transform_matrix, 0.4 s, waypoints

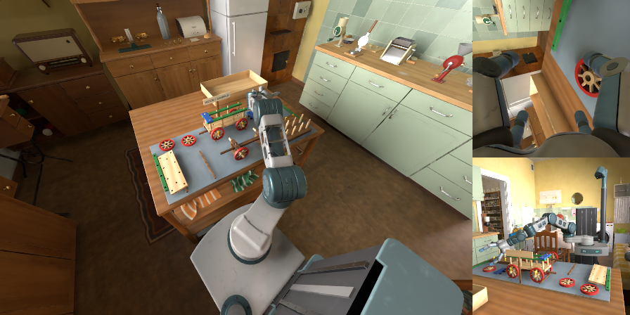R 595 -667 903, 37 -79 -48, 55 60 -57, 138, tips 0 -79 157, 79 0 158, 0 79 158, -78 0 158. Base. Camera -2 114 1495, 47 -40 -79, -65 -76 0
matrix: -0.747 0.554 0.367 0.595 0.058 0.604 -0.795 -0.667 -0.662 -0.573 -0.484 0.903; gripper: 0.138; thumb: 0.000 -0.079 0.157; index: 0.079 0.000 0.158; middle: 0.000 0.079 0.158; ring: -0.078 0.000 0.158
base: 0.000 0.000 0.000

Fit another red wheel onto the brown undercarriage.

matrix: -0.779 0.510 0.364 0.606 -0.001 0.580 -0.814 -0.689 -0.627 -0.635 -0.452 0.853; gripper: 0.139; thumb: 0.000 -0.079 0.158; ring: -0.079 0.000 0.158
